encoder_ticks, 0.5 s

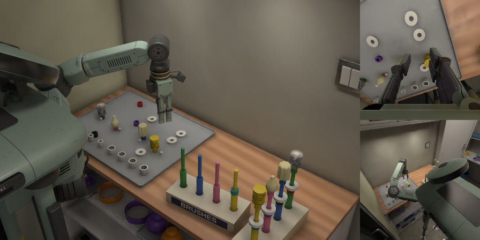R joints -62 108 69 105 66 105 -23, 662 42 134, 0 -1 -100, -44 -90 0, 38. Torso joints 591. Base. Camera -240 -874 993, 60 56 -57, 67 -74 -2
1343,3277,2828,3241,2801,3239,1781,38,591,0,0,2048

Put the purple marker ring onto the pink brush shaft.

1212,3250,2887,3199,2856,3210,1979,38,591,0,0,2048
